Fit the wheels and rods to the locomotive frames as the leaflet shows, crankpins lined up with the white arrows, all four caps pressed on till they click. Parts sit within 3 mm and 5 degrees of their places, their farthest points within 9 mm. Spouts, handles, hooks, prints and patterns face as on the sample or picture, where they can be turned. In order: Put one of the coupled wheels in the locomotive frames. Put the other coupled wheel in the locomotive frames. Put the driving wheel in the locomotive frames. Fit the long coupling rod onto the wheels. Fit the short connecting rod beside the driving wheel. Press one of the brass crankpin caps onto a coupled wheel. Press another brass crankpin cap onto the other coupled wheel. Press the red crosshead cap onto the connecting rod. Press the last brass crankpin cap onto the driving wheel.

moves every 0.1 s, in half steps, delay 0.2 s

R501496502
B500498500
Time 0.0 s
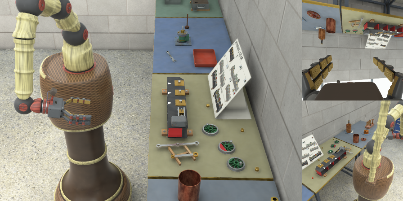C536 R432744571596523514484508598132e378636609

B501493500
B502485500
R504500499 B503477500
B504470500
B505464499
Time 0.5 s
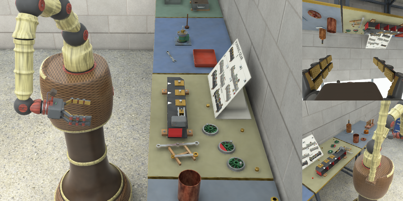C536 R433743568596523513484508598132e379636606

B506458499
B507454499
B507450500
B507447500
B507446499
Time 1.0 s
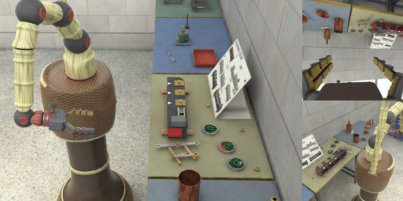C536 R439744547596523513485508599132e385636588

B508446499
B507447499
B507449500
B506453500
B506458500
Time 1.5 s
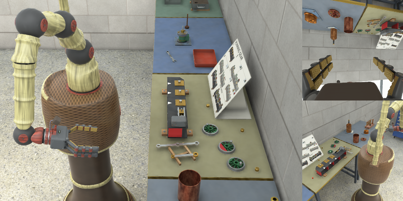C536 R447744518596523513485508599132e393636557

B505463499
B505469499
B504476500
B502484500
B501491500
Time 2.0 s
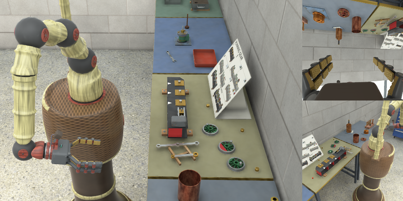C536 R452744501596523513485508599132e398635540

hold
hold
hold
hold
hold
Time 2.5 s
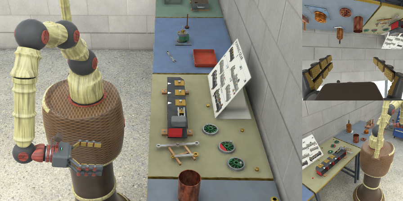C536 R452744500596523513485508599132e399635537

hold
hold
hold
hold
B500496500
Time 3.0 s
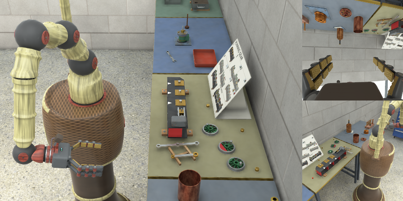C536 R453744499596523513485508599132e399636537

B501487500
B503475500
B503467500
B503466500
B503471500
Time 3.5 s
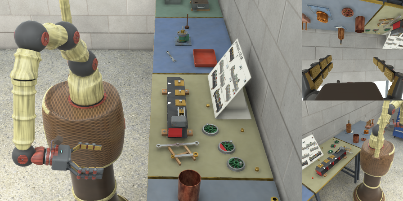C536 R454744491596523513485508599132e401636529

B502482500
hold
hold
hold
hold
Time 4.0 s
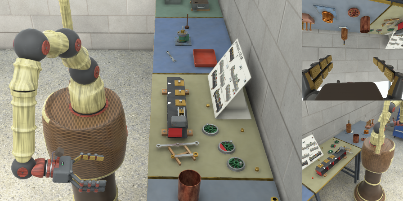C536 R456744484596523513485508599132e403635522

hold
hold
hold
hold
hold
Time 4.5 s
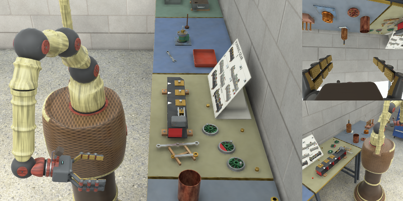C536 R457744482596523513485507599132e403636521

hold
R512500509491498502500
R527502517483496504500
R548506530468492507500
R566508543456486510497
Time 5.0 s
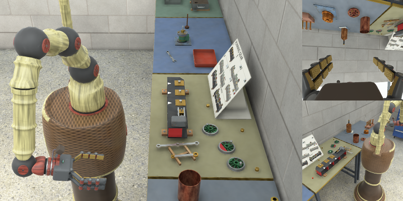C536 R458744484596525513484513598132e405634522

R576510551448482512500
R580510552444480511496
R580512554444478511500
R578512552446476512500
R578512552447476514500
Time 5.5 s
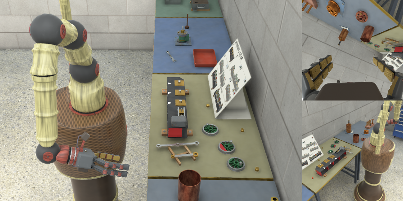C536 R477748495591540513467551579132e419626531

R578512552447474514500
R578512554448470512495
R576512553448468512496
R577510549450468513500
R576510551452466513500
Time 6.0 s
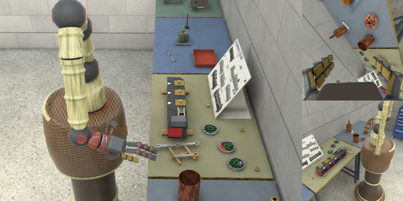C536 R498752508582557512444573538124e434618544

R576510551454464514500
R576510551454462512497
R577510549456460512500
R575510549458460513500
R575510549458458513500
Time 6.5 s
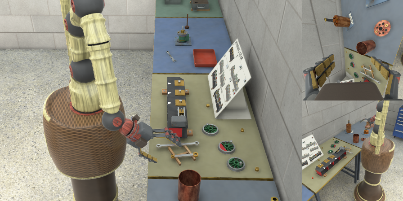C536 R519755520570571510430570487121e447615558

R576510551460456513500
R576510551462454513500
R577510549464454514496
R577510549466452514500
R577508549468452515495
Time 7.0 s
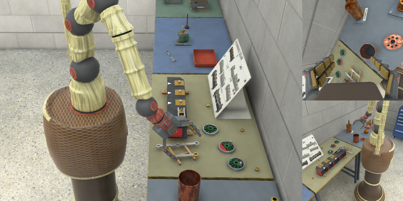C536 R539759533555583508437548439121e459615567

R574510551470450515500
R576510551472450514500
R576510551474448514500
R574510551476446515497
R574510551478446515500
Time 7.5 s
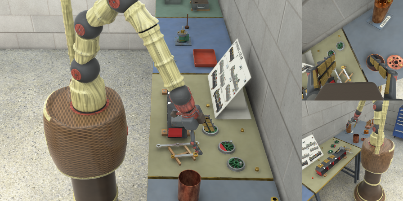C536 R560763545539592505467520408116e477616571

R575510549478446515500
R574508551480446516500
R574508551484444517500
R576510551486444517500
R577512549488444518496
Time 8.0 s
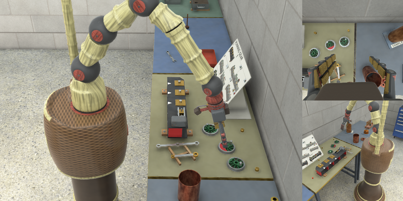C536 R581766557522597503513500401113e495624577

R575512549488444518500
R573510548490446516500
R563510544494452515500
R553510537497460514500
R535512525498470508500
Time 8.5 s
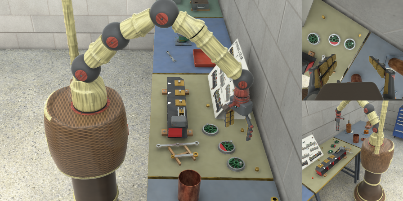C536 R600769569505600501558498419109e512639584

R521512517499482504500
R506510508500492502500
R501508504
R498506501
R498506501
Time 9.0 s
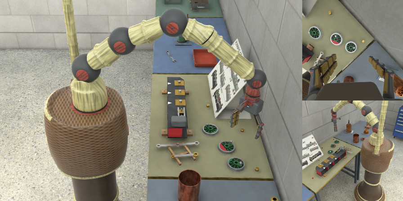C536 R606773573499600500570501429109e518647586

R498502501
R498500501
hold
hold
hold
hold
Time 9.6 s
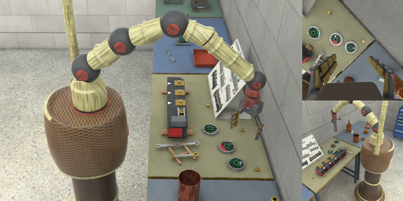C536 R606774573499600500570500429109e519648585

hold
R495494503
R493492502
hold
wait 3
R498500501
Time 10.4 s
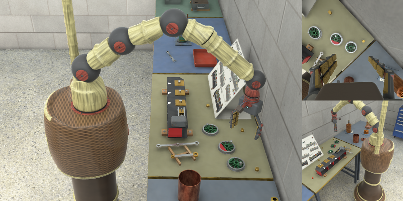C536 R606774573499600500570500429109e518647586

R498510501e510524502
R498522501e510536502
R496536501e510548500
R498540501e510552500
R498538501e510550500
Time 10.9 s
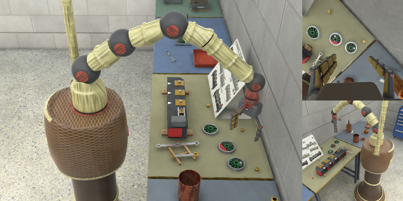C536 R606779573499600500570500429109e519651585

R498528501e508544502
R498524501e506542501
R496526501e506544501
R496528501e508546502
R498530501e508546502
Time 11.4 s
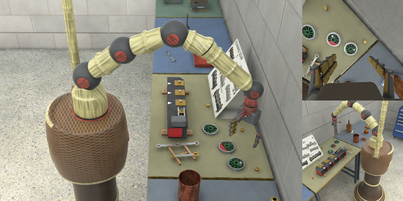C536 R606788573499600500570500429109e519660585

R498528501e508546502
R498532501e508548502
R498530501e508546502
R498528501e508544502
R498526501e508542502
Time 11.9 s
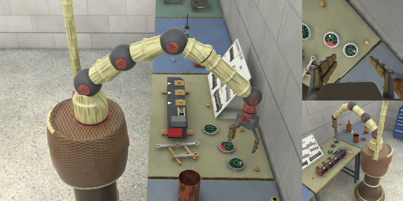C536 R606797573499600500570500429109e519669585

R498526501e508542502
R498526501e508542502
R498524501e506542501
R498528501e506544501
R498526501e506544501
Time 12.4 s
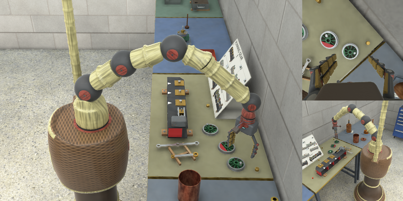C536 R606804573499600500570500429109e519676585

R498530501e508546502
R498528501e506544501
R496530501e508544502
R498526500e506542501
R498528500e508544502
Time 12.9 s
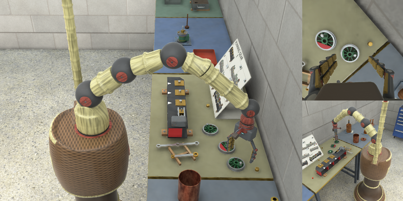C536 R606812573499600500570500429109e519685586

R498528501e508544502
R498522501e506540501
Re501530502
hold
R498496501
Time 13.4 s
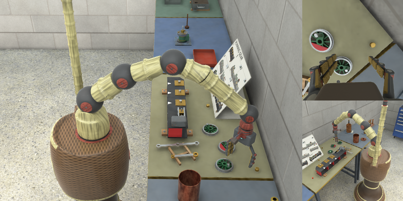C536 R606819573499600500570500429109e519692585

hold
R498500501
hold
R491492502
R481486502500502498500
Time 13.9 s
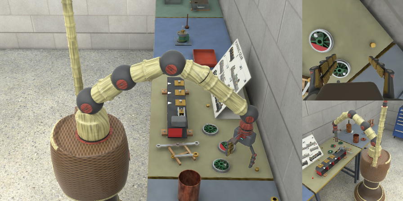C536 R606819573499600500570500429109e519692586

R461476501500504498500
R438470500500508498500
R428468499500510498500
R430474500500510498500
R447486500
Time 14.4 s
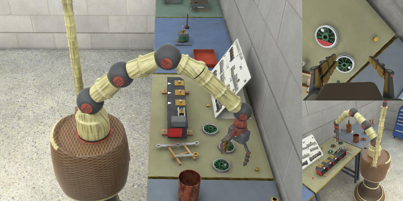C536 R597815573501600500567499426109e514685586

R463498499501504502500
R480508499501502502500
R494510501
R498508501
R498504501
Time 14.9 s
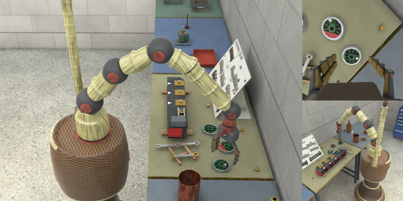C536 R587814573501600501564500423109e507678585

R498500501
hold
R498498501
hold
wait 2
R492510500500502500497
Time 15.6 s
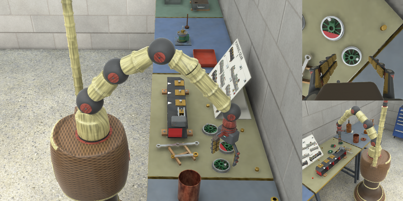C536 R587816573501600501564500423109e507678585

R486524499500502500495
R484538498500502500500
R486542497
R490538500500502500500
R494524501
R498508501
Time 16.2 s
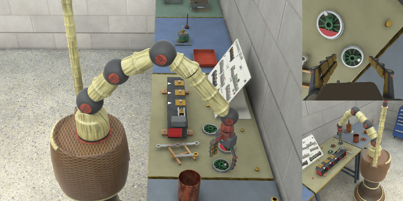C536 R585824572501600501563500422104e510682584

hold
hold
R498496501498500500465
hold
hold
